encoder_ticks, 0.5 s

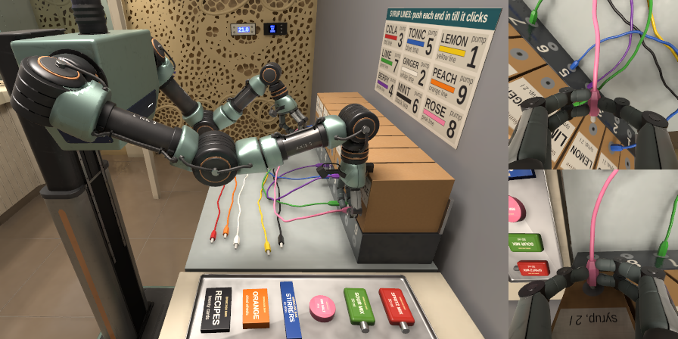R joints 54 -11 53 -7 -104 -85, 662 -137 136, 4 0 -100, -3 100 0, 8, tips 0 -14 130, 12 11 131, -12 11 131. L joints 24 16 110 22 -108 -35, 570 282 181, 41 -9 -91, -65 67 -36, 8, tips 0 14 130, 12 -11 131, -12 -11 131. Torso joints 722. Base. Camera 457 -757 592, -4 88 -47, 100 3 -3
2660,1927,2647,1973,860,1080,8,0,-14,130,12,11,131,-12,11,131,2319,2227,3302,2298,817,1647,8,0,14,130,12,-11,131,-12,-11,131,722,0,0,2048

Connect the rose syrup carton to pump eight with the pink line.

2708,1933,2555,1984,915,1086,0,0,5,116,12,-6,119,-12,-6,120,2323,2224,3293,2295,819,1643,0,0,-6,115,12,6,119,-12,5,122,722,0,0,2048
